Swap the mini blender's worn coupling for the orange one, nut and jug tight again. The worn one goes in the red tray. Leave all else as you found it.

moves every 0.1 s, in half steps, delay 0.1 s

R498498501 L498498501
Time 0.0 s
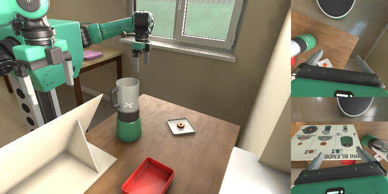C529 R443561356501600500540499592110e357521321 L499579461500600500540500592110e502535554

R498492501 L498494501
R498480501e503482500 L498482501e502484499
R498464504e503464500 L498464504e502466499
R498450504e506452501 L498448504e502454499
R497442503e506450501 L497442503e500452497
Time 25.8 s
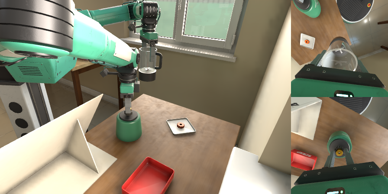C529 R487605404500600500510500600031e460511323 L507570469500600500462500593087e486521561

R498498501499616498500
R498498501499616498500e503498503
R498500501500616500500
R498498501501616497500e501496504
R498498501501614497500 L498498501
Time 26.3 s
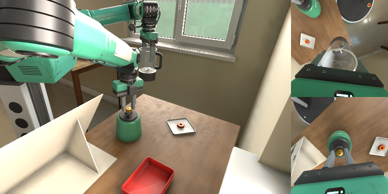C529 R487605404499600500591500542031e460511324 L507570469500600500462500593087e486520561

R496498501499614498500e501492504
R496500501500616500500
R498498501500616500500
R500498500499616498500e503498501
R497498499499616498500
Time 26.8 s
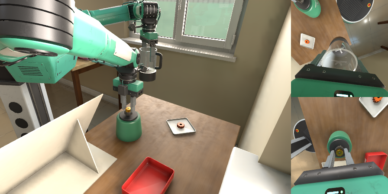C529 R487605404500600500583501444031e460511324 L507570469500600500462500593087e486521561

R496498501499616498500e504494505
R498498501499616498500
R498498501499616498500e502492506
R498498501500614500500
R498498501500614500500
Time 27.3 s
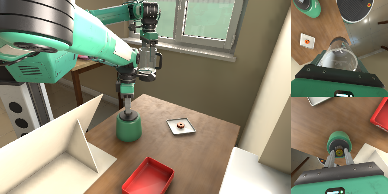C529 R487605404500600500493500400031e460509324 L507570469500600500462500593087e486520561

R498498501499614498500e503498503
R498500501499616498500
R498498501499616498500e504494505
R498498501500610500500
R498498501500600500500
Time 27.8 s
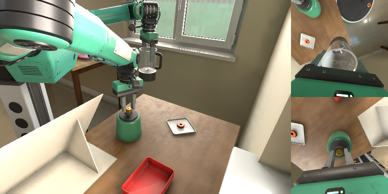C529 R487605404500600500411500454031e460508325 L507570469500600500462500593087e486520561

R496500501500560500500
R496498501500512500483
R498498501500460500500e502496506
R498498501500422500500
R498500501500396500500
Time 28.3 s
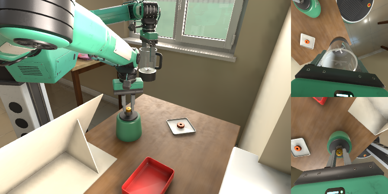C529 R487605404500600500405500470022e460508325 L507570469500600500462500593087e486520561

R498502501500386500500e504506501
R498504501500384500492
R498504501500384500500
R498504501500384500500e503508501
R498504501498384501500
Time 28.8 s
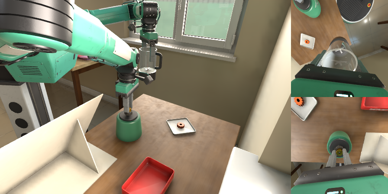C529 R487605404500600500474501403022e460509324 L507570469500600500462500593087e486520561

R498504501499384503500e506504504
R498504501501384502500
R498504501501384502500e503504501
R498504501500384500500
R498504501500382500500
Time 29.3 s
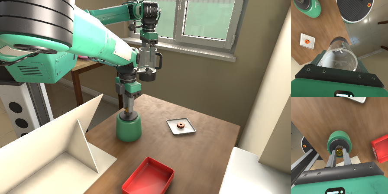C529 R487605404500600500570500428022e460510324 L507570469500600500462500593087e486521561

R498504501501384502500e504508501
R498504501501386502500
R498504501501384502500e503502503
R498504501501384502500
R498504501501384502500
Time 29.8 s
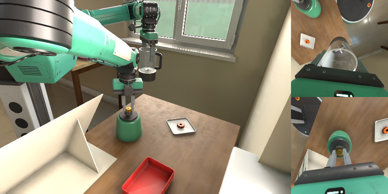C529 R487605404500600500597500525022e460510324 L507570469500600500462500593087e486521561

R498504501500384500500e506508504
R498504501500386500500
R498504501498384501500e506502504
R498504501499384503500
R498504501499384503500e506504504
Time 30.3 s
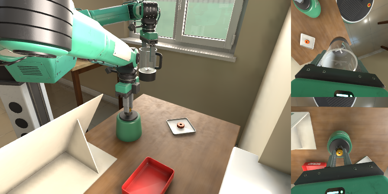C529 R487605404501600500528500596022e460511323 L507570469500600500462500593087e486520561

R498504501501386502500
R498502501500384500500e503502503
R498502501500386500500
R498500501500388500500
R498498501500402500500e504504505
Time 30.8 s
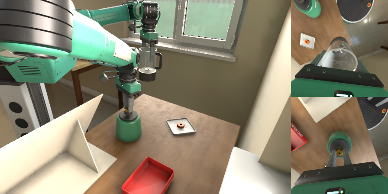C529 R487604404500600500433500574022e460512323 L507570469500600500462500593087e486521561

R498498501498438501500
hold
R498498501500496500500
hold
hold
R498498501500542500510
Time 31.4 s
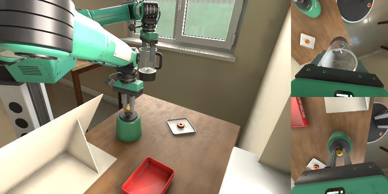C529 R487604404500600500410500544022e460512323 L507570469500600500462500593087e486520561

R498498501500584500509e500496500
R497498499500608500500
R498498501499612498500
R498498501499616498500e503498503
R496500501499616498500
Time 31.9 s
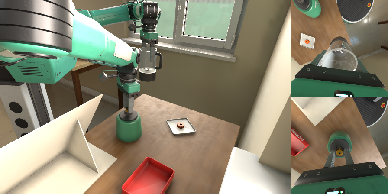C529 R487604404500600500459500591031e460512323 L507570469500600500462500593087e486521561

R498498501499618498500e503498503
R498498501502616499500
R498498501502616499500e501496502
R496500501499616498500
R498498501499614498500
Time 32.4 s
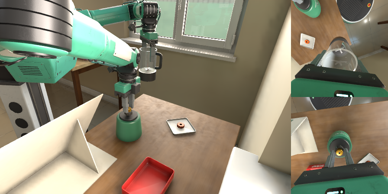C529 R487604404500600501558500582031e460511323 L507570469500600500462500593087e486520561

R498498501499616498500e501498502
R497498499500616500500
R496498501499616498500e504496505
R498498501499616498500
R498498501499614498500e504496505
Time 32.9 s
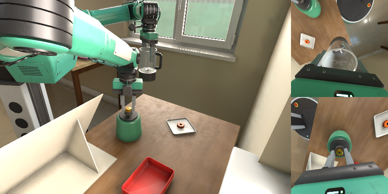C529 R487604404500600500600500492031e460510324 L507570469500600500462500593087e486520561

R498500501499616498500
R498498501499616498500e502494506
R498498501501616497500
R498498501501614497500e501496504
R498498501500616500500
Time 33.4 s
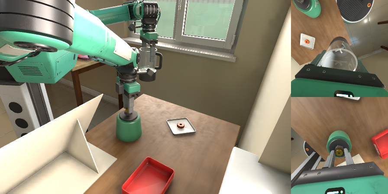C529 R487604404500600500544500410031e460509324 L507570469500600500462500593087e486521561

R498498501500616500500e505494507
R498498501499616498500
R496498501499614498500
R496498501499616498500e502522493
R498500501500616500500
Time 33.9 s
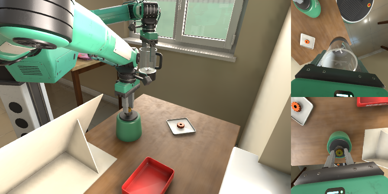C529 R487604404500600500445500416031e460508325 L507570469500600500462500593087e486520561

R498500501500610500500
R498498501500600500500
R498498501499560498500
R498498501500512500484
R498498501500460500500
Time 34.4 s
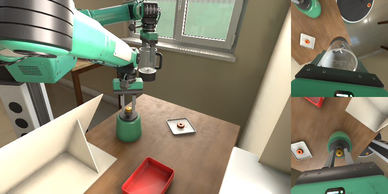C529 R487604404500600500401500488031e460511323 L507570469500600500462500593087e486520561

R498498501500420500500e501498504
R498500501500396500500
R498500501500388500500
R498502501500386500492e506508504
R496504501499384503500
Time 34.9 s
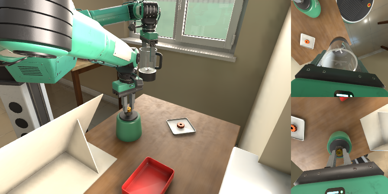C529 R487604404500600500430500429022e459512323 L507570469500600500462500593087e486521561

R496504501499384503500e505504502
R496504501501384502500
R496504499501382502500e503506503
R496504499501384502500
R497504499501384502500e503502501
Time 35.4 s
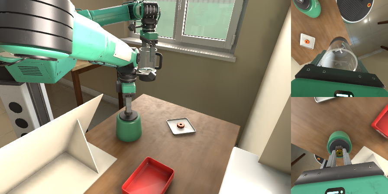C529 R487604404500600500526500403022e460512323 L507570469500600500462500593087e486520561

R497504499501384502500
R497504499500384500500
R497504499500386500500e503504501
R497504499499384503500
R497504499499384503500
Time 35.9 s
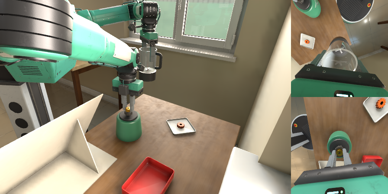C529 R487604404500600501596500473022e460513323 L507570469500600500462500593087e486520561

R497504499501384502500e503506503
R497504499501384502500
R497504499500384500500e503504503
R499504498500384500500
R499504498499384503500e503502501
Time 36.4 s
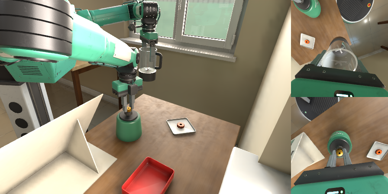C529 R487604404500600500572500569022e460513323 L507570469500600500462500593087e486520561

R499504498499384503500
R499504498500384500500e503504503
R500504500500384500500
R500502500500384500500
R500500500500386500500e501500502
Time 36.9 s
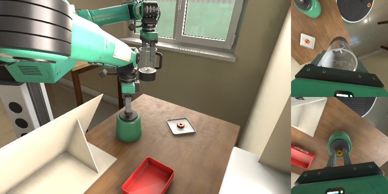C529 R487604404500600500477500597022e460513322 L507570469500600500462500593087e486520561

R498498501500392500500
R498498501498402501500
R498496501500434500500
R498494501500472500500
R498492501500492500500
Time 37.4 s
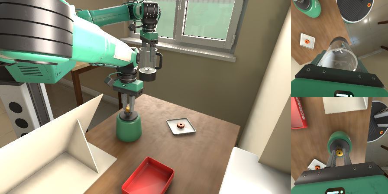C529 R487604404500600500411500545022e459514322 L507570469500600500462500593087e486521561

hold
hold
hold
hold
R496486501
R497474499500502500500
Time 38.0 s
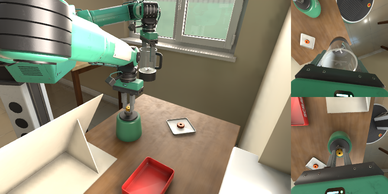C529 R487603404500600500409500542022e459514322 L507570469500600500462500593087e486521561

R508470493500508500500e490482495
R521474482500514500500
R541484466500524500500
R561496451499532498500
R571512443499538498500
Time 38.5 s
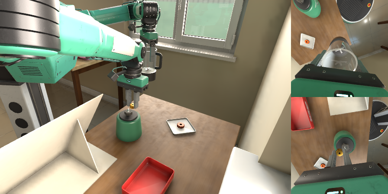C529 R493598399500600500415499553022e456511320 L507570469500600500462500593087e486521561

R572522441499540498500
R572534441500540500500e506520498
R567542445500540500500e512520504
R561556451499540498500e517528507
R553568458499540498500e523538511
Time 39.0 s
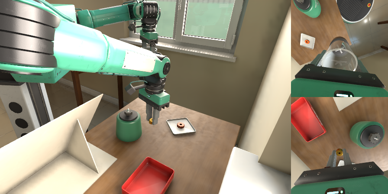C529 R512606384499600500439499580022e455516318 L507570469500600500462500593087e486520561

R541580466499540498500e526542514
R530586477499538498500e527544516
R517578488499530498500e525540517
R507566495499522498500e520534514
R500546500e515522512
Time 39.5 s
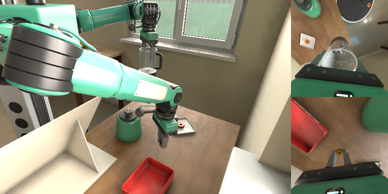C529 R521627377500600500467500594022e461526320 L507570469500600500462500593087e486520561

R498532501e512516511
R498518501e505522502
R498514501e502524499
R498508501e503520501
R497506503e499522498
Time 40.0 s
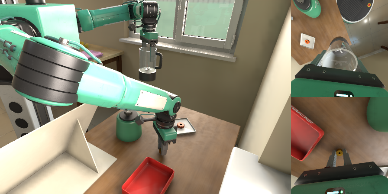C529 R521635377500600500470500595022e462531321 L507570469500600500462500593087e486520561

hold
R498500501
hold
hold
R498500501500500500523
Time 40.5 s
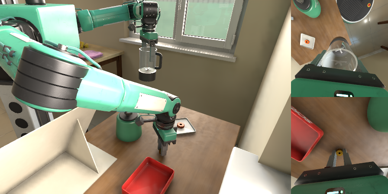C529 R521635377500600500470500595022e462534321 L507570469500600500462500593087e486520561

hold
hold
hold
R497494503
R496484501
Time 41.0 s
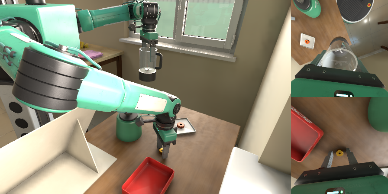C529 R521635377500600500470500595045e462534321 L507570469500600500462500593087e486520561

R498474501
R498464501
R497456503500500500507
R491442505500502500500
R483428512500504500500
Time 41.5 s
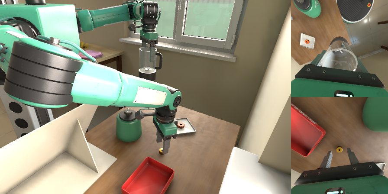C529 R521627377500600500470500595052e460531319 L507570469500600500462500593087e486520561

R467416526498506501500e487458494
R452414538498506501500e489454498
R442420546500506500500
R436428552500506500500
R431434556500506500500
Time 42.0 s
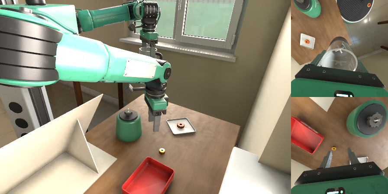C529 R511607385501600500475500597052e455521317 L507570469500600500462500593087e486520561

R428440559500506500500
R425452558501506502500e505470513
R427464557499506503500
R437484550
R452504538500504500500
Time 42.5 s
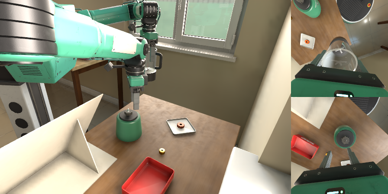C529 R493594400500600499480501598052e455513318 L507570469500600500462500593087e486520561

R469520526
R483526512
R491522505
R496514501
hold
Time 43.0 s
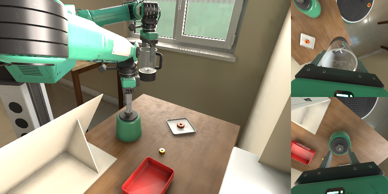C529 R487599404500600500482500598052e458514321 L507570469500600500462500593087e486520561

R498500501
hold
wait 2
R499508503500502500500
R499520503
R498530501
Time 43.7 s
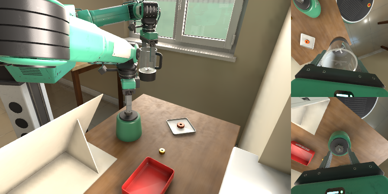C529 R487601404500600500483500598052e459515321 L507570469500600500462500593087e486520561

R496532501e512512509
R496526501
R498514501
R498506501
hold
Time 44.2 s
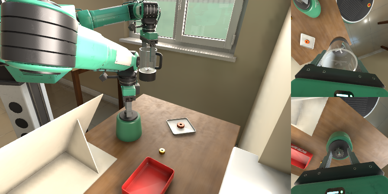C529 R487608404500600500483500598052e460518322 L507570469500600500462500593087e486521561

hold
R498498501500502500469
hold
hold
hold
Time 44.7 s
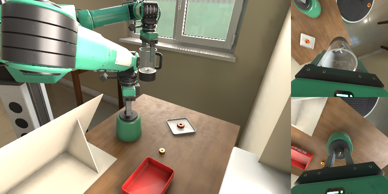C529 R487608404500600500483500599030e461518322 L507570469500600500462500593087e486520561

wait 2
R498490501
R496478501
R496466501
R498460501
R510464492
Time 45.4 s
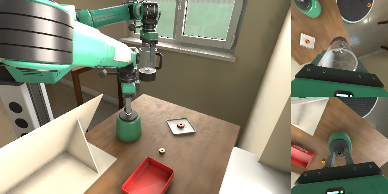C529 R487603404500600500483500599030e459516321 L507570469500600500462500593087e486521561

R524474479500504500500
R544486455500508500500
R558496435500510500500e475504477
R563506419500510500500e472510474
R561510409499512498500e469516471
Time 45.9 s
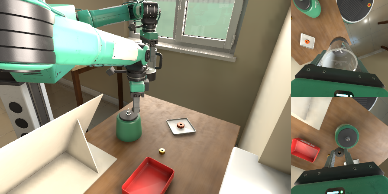C529 R497599394500600500489500599030e454515317 L507570469500600500462500593087e486520561

R552516401499512498500e466524470
R543520398499512498500e464522470
R533526395499512498500e462522471
R526528393499512498500e463522473
R516534395500512500500e466524476
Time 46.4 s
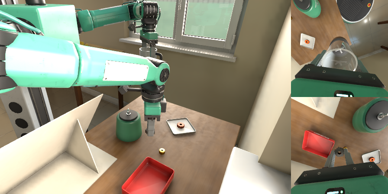C529 R510605367500600500499500600030e444520309 L507570469500600500462500593087e486521561

R506540396500512500500
R497548408498512501500
R492552422497510499500
R493548450499508498500
R495538472
